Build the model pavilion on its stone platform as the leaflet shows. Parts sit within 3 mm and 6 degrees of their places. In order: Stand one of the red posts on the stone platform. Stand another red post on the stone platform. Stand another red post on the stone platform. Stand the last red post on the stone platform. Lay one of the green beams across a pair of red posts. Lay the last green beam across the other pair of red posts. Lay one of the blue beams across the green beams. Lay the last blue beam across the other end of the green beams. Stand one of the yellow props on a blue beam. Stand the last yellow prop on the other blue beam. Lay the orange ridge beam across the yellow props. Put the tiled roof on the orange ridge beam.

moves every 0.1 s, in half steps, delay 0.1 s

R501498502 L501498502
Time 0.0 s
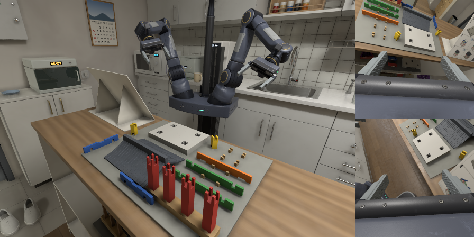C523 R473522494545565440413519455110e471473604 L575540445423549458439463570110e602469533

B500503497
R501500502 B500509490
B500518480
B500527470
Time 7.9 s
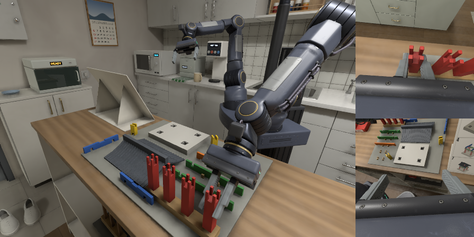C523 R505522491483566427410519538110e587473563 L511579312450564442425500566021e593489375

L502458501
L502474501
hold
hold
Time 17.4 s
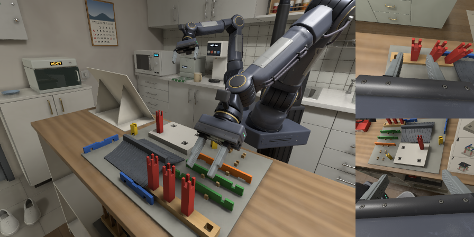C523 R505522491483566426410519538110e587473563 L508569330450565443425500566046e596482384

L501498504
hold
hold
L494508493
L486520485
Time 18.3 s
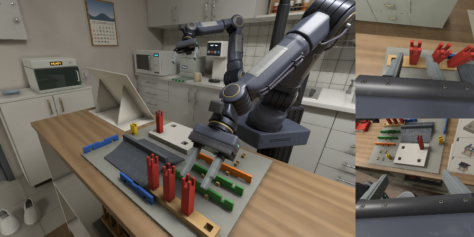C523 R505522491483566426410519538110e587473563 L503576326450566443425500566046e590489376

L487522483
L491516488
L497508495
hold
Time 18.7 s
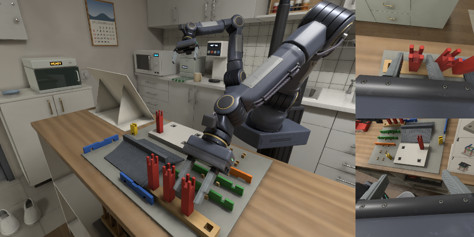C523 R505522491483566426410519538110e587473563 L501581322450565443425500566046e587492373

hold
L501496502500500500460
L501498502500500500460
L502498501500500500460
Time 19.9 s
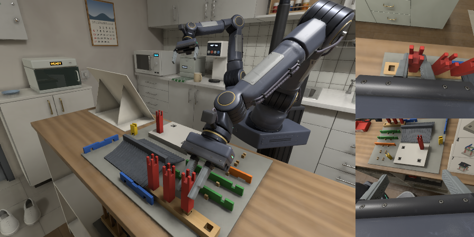C523 R505522491483566426410519538110e587473563 L500576322450566443425500566021e588489376

L501474502
hold
hold
hold
hold
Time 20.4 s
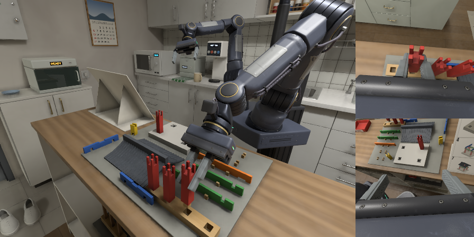C523 R505522491483566426410519538110e587473563 L500573322450566443425500566021e589488377

hold
L504500501
hold
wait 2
L521488509
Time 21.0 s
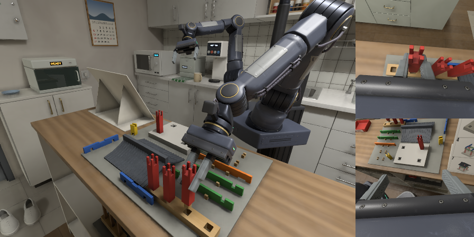C523 R505522491483566426410519538110e587473563 L500573322450566443425500566021e589488377

L539476521
L547470548
L548472572
L540478591
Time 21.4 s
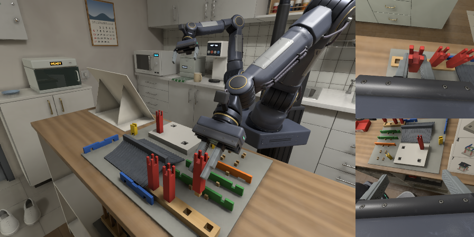C523 R505522491483566426410519538110e587473563 L509568331450565443425500566021e597481386

L528484600
L519488605
L514490608
L509494607
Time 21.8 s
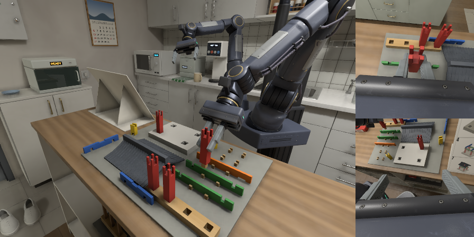C523 R505522491483566426410519538110e587473563 L514565351450565443425500566021e601476393

L503498607
L497500608
L493504609
L485508603e452516475
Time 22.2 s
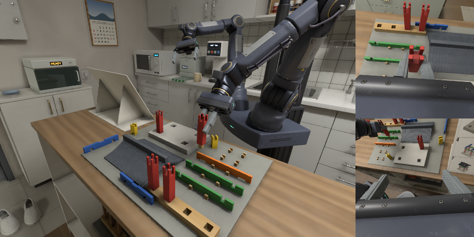C523 R505522491483566426410519538110e587473563 L514565374450565443425500566021e601475396

L475514602
L464520586
L455526572
L462530543
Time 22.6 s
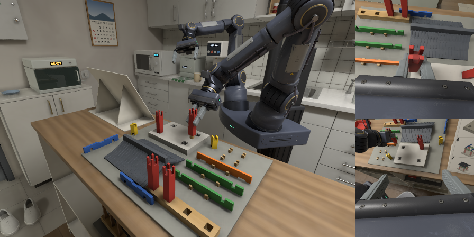C523 R505522491483566426410519538110e587473563 L506570396450566443425500566021e581482390

L476532519
L490518503
L498504501501500502500
L502500499
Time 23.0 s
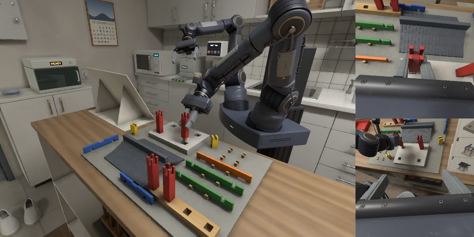C523 R505522491483566426410519538110e587473563 L502574399450565443425500566021e573486389

hold
hold
L502502499
L502506499
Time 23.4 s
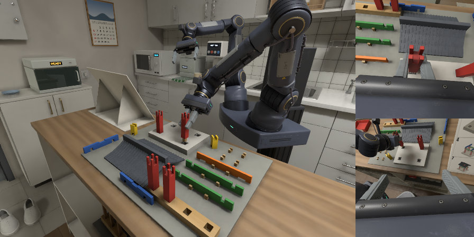C523 R505522491483566426410519538110e587473563 L502574399450565443425499566021e573486388

L502510501
L502512501
L502514501
L502516499
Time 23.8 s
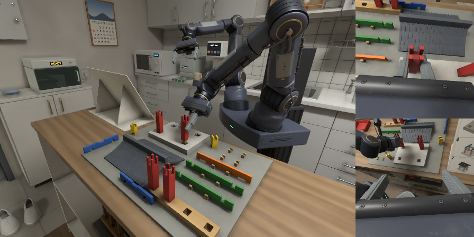C523 R505522491483566426410519538110e587473563 L502577399450565443425499566021e571487388

L502518499
L502514499
L502508501
hold
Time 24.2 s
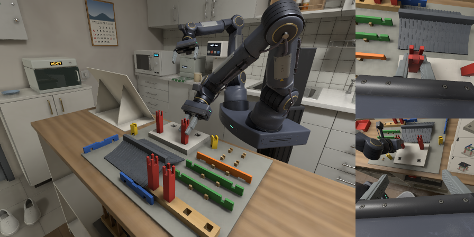C523 R505522491483566426410519538110e587473563 L502580399450565443425499566021e568489387

hold
L502500501500500500516
hold
hold
hold
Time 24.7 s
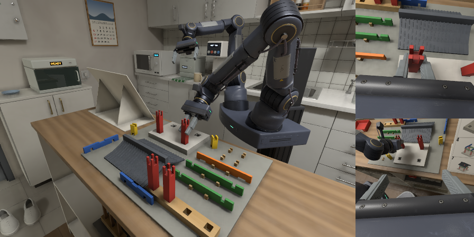C523 R505522491483566426410519538110e587473563 L502580399450565443425500566021e568489387

hold
hold
hold
hold
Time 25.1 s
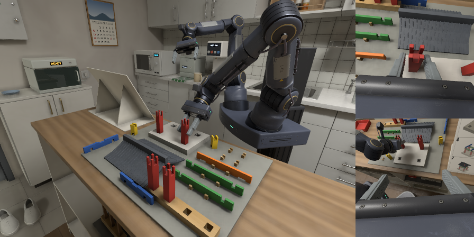C523 R505522491483566426410519538110e587473563 L502581399450565443425500566037e568489387

L508488506
L517470516
L525450526500500500509
L531432533
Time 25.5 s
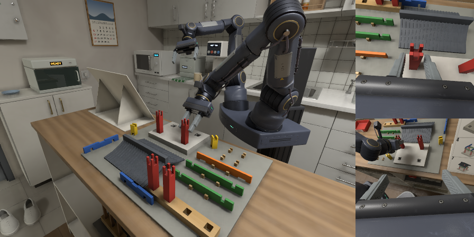C523 R505522491483566426410519538110e587473563 L504577401450565443425500566037e570487389

L524424514
L506428476
L489440441
L477460419
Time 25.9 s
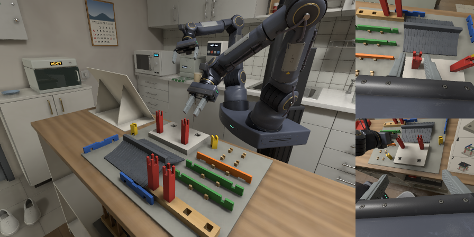C523 R505522491483565426410519538110e587473563 L507560398450565443425500566037e589477393

L471478412e530500490
L468490409
L468500409
L467508412
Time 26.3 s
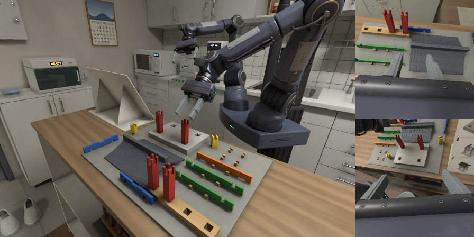C523 R505522491483566426410519538110e587473563 L499557378450566443425500566046e593478391

L467514412
L465520412
L466526418
L469534429
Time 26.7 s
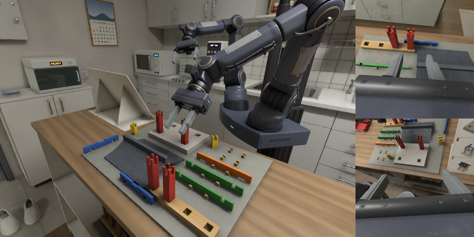C523 R505522491483566426410519538110e587473563 L492562359450566443425500566046e588483385

L473536445
L480534462
L487522481500500500500
hold
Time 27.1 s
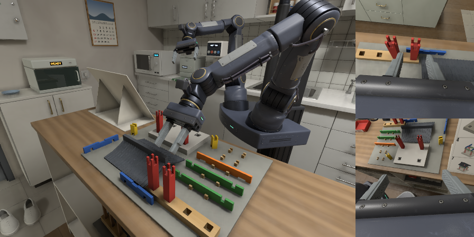C523 R505522491483566426410519538110e587473563 L486569350450566443425500566046e582489379

hold
L503498503
hold
L497504497
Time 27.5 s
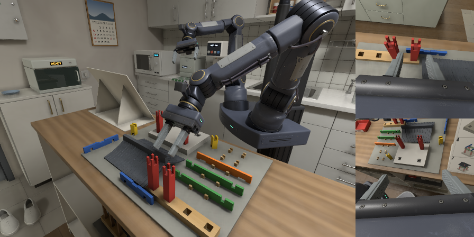C523 R505522491483566426410519538110e587473563 L486569350450566443425500566046e582489379

L491514490
L485524483
L480532478
L479534476
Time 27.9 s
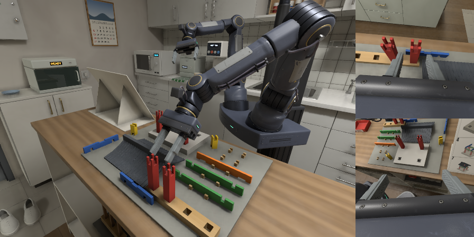C523 R505522491483566426410519538110e587473563 L483575346450566443425500566046e578493377

L481530476e480532478
L485524481
L490520484
L494512491
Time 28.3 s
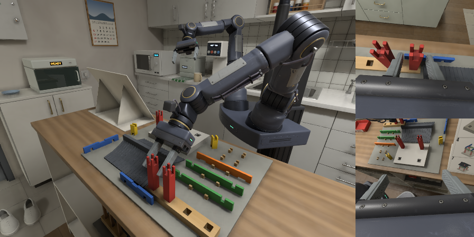C523 R505522491483566426410519538110e587473563 L479580342450566443425500566046e574498373

hold
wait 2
L501498502500500500460
L500498500500500500460
L502498499500500500460
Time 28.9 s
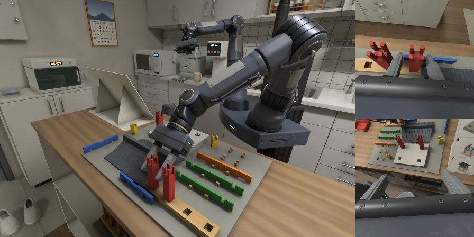C523 R505522491483566426410519538110e587473563 L479582341450566443425500566046e573499373

L502498501
L502498501500500500470
hold
L502490501
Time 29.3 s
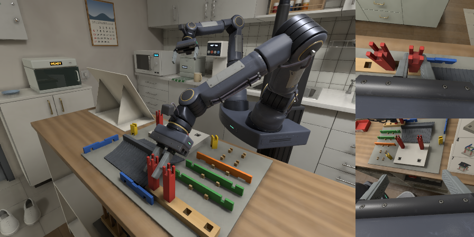C523 R505522491483566426410519538110e587473563 L479582341450566443425500566021e573499373

L502474501
L501462502
L501458502
L502466501
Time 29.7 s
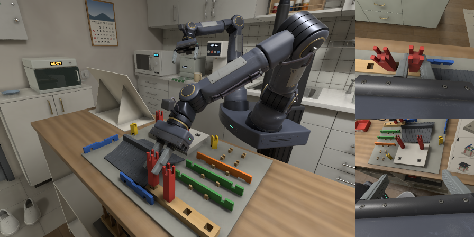C523 R505522491483566426410519538110e587473563 L479576341450566443425500566021e575496374

L502482501
hold
hold
L503478510
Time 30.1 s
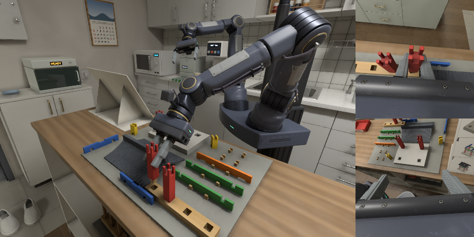C523 R505522491483566426410519538110e587473563 L479573341450566443425500566021e576495375

L506458521
L508450546
L510452570
L512458588
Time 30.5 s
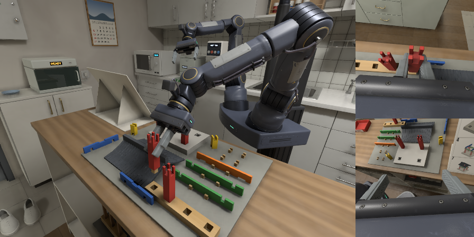C523 R505522491483566426410519538110e587473563 L480565348450566443425500566021e579490380

L513468598
L513478598
L514484602
L514490602e486494516
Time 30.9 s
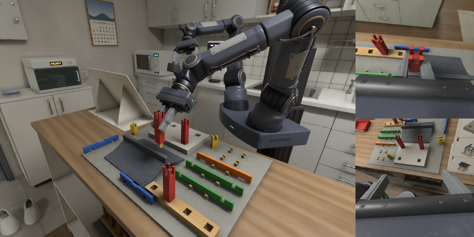C523 R505522491483566426410519538110e587473563 L482559366450566443425500566021e580486384

L514494602e479498514
L514498600
L514500602
L515504604
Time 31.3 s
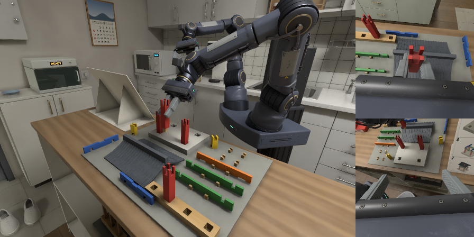C523 R505522491483566426410519538110e587473563 L484558389450566443425500566021e575484389

L514506602
L514512600
L514516600
L514520600e438520539
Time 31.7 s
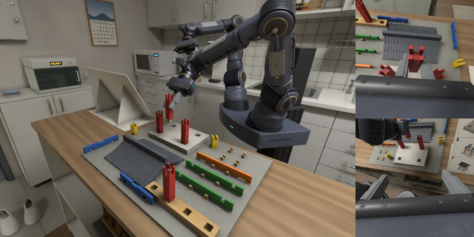C523 R505522491483566426410519538110e587473563 L487559411450566443425500566021e566486395

L513526598e437526543
L512534586e440526547
L511542574
L508546546500502500500
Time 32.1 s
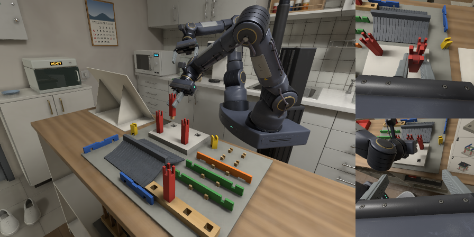C523 R505522491483566426410519538110e587473563 L490565432450566443425500566021e552491405

L505542517
L503524503
hold
hold
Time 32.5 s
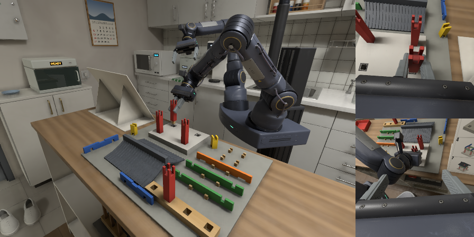C523 R505522491483566426410519538110e587473563 L490574439450566444425500566021e545495410

hold
hold
hold
L501498498
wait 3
L503504497
L503510497
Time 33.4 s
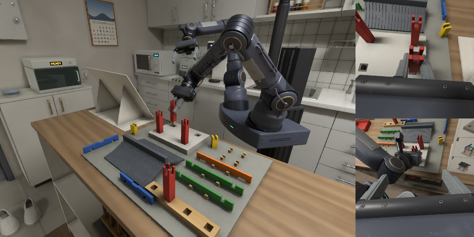C523 R505522491483565426410519538110e587473563 L490574439450566444425500566021e545495410

L502512499
L502514499
L502516499
L502516499
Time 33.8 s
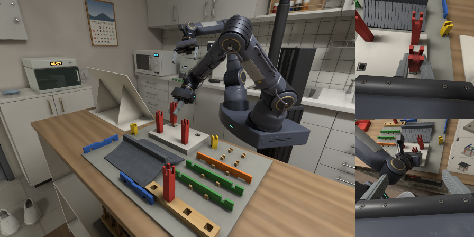C523 R505522491483565426410519538110e587473563 L490577438450566444425500566021e544496410

L501516498
L502514499
hold
L502502499
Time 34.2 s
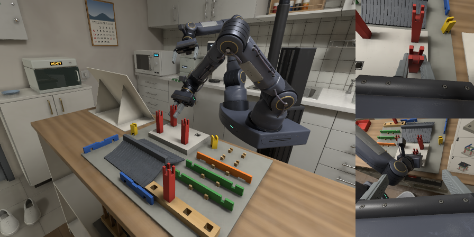C523 R505522491483565426410519538110e587473563 L490580438450566444425500566021e542498411

hold
hold
L502500499500500500516
hold
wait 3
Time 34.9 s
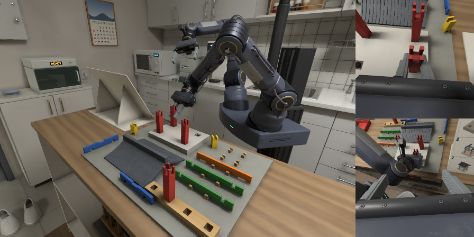C523 R505522491483565426410519538110e587473563 L490581438450566443425500566034e542498411

hold
L508486506
L519464518
L527442526500500500509
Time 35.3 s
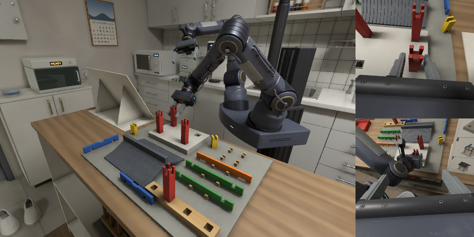C523 R505522491483565426410519538110e587473563 L492577440450566444425500566037e544496412

L532426527e532468502
L530418503e545462484
L522426457e566458458
L516444419e579460440
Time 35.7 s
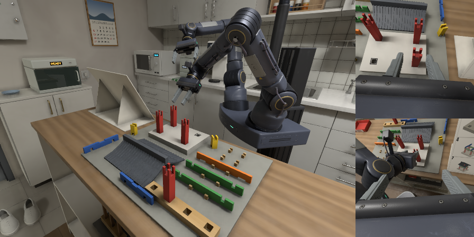C523 R505522491483565426410519538110e587473563 L497563442450566444425500567046e550490411

L513464399e585468437
L510478394e584474443
L507488393
L506496395500500500500
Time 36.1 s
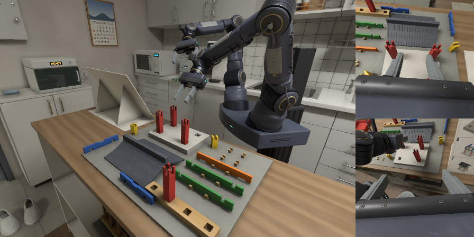C523 R505522491483565426410519538110e587473563 L499556420450566444425500566046e568483398

L506500395
L505502393
L505506393
L503510394
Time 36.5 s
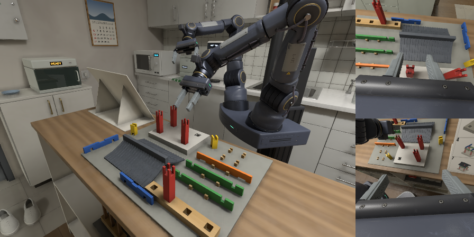C523 R505522491483565426410519538110e587473563 L500556397450566444425500566046e585479393

L503512394502500499500
L502512396
L501514394
L500518397e507510480
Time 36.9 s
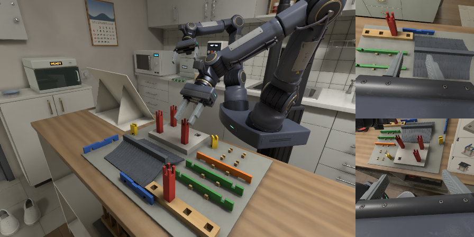C523 R505522491483566426410519538110e587473563 L500560370451567444425500566046e594478391

L498520397
L497522400
L495522408
L492524421
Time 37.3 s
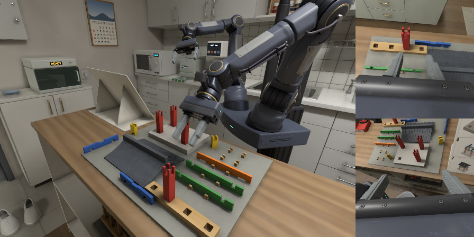C523 R505522491483566426410519538110e587473563 L499565348451567445425500566046e593482385

L490524445
L491518467
L495506489
hold
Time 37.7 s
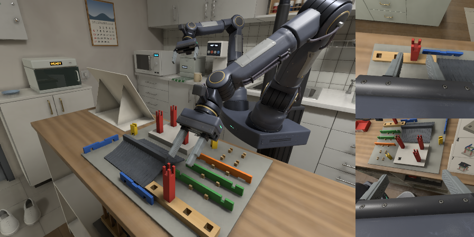C523 R505522491483566426410519538110e587473563 L497569340451567445425500567046e590485381

hold
L502498501
L497506495500498500500
L486522485
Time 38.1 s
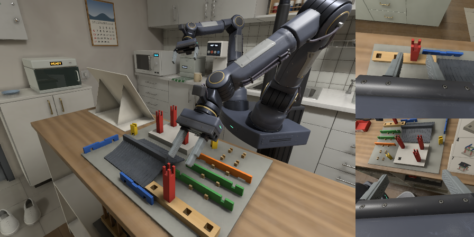C523 R505522491483566426410519538110e587473563 L497569340451567444425500566046e590485381

L477536475
L474542472
L476540473
L482530480
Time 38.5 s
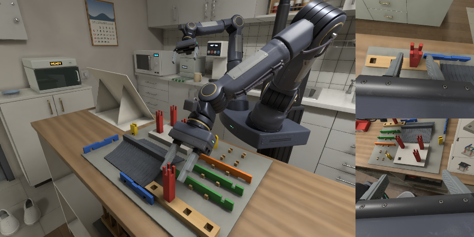C523 R505522491483566426410519538110e587473563 L491579333451567444425500566046e582493375

L490518486
L497506495
hold
hold
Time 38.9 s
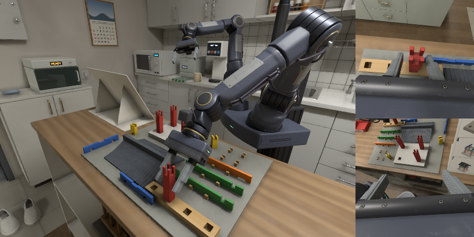C523 R505522491483566426410519538110e587473563 L489582331451567444425500566046e580495373

L502496501500500500460
L502496501500500500460
L502498501500500500460
L502498501500500500460
L502498501500500500471
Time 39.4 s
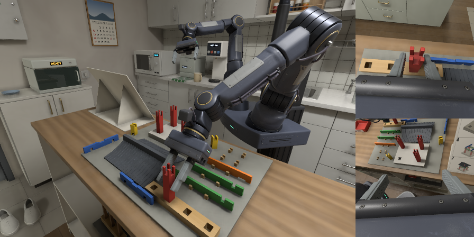C523 R505522491483566426410519538110e587473563 L490581331451567444425500566029e581495373

hold
L501490502
L501476502
L501462502
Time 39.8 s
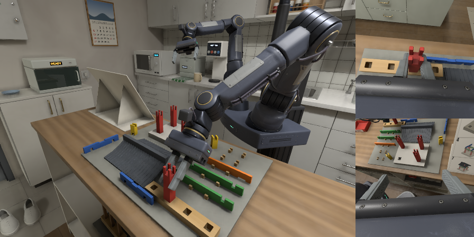C523 R505522491483566426410519538110e587473563 L489580331451567444425500566021e581494374

L502456501e517486508
L502466501
L502484499
hold
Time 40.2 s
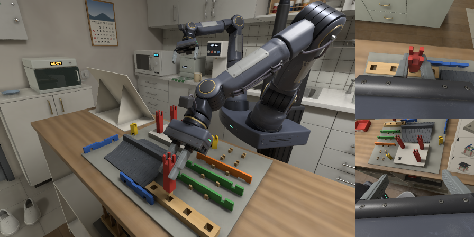C523 R505522491483566426410519538110e587473563 L490573331451567444425500566021e584492375

hold
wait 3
L503498503
hold
hold
